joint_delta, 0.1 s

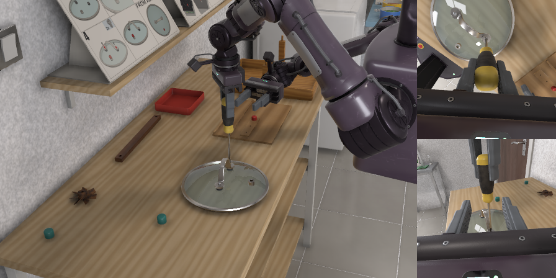R joints 59 70 -80 106 -7 48 63, 483 -101 193, 9 99 -6, 100 -9 0, 46. L joints 141 -1 -135 91 -41 50 -131, 493 -5 216, 0 0 -100, 71 -70 0, 28. Torso joints 674. Base. Camera -89 1085 830, 44 -75 -49, -87 -49 -4

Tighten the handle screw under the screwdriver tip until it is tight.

R500500500501500500500500 L485513529489445494637472 B500500500
